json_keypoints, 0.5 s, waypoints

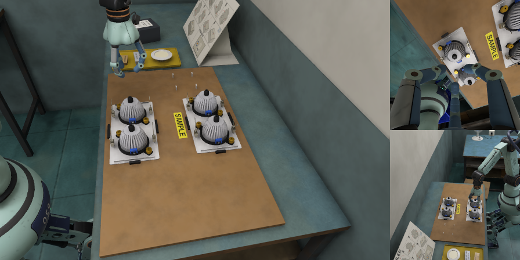R 302 274 200, 0 -1 -100, 50 -87 1, 40, tips 0 -28 146, 25 14 147, -24 14 146. Base. Camera 332 -469 637, 18 70 -69, 98 -21 4
{"arm": {"points": [302.2, 275.2, 320.3, 287.1, 300.4, 200.1, 317.0, 248.0, 200.5], "thumb": [0.0, -28.0, 146.0], "index": [24.5, 14.1, 146.7], "middle": [-24.3, 14.3, 146.4]}, "base": [0.0, 0.0, 0.000]}

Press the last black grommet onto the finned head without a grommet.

{"done": true}
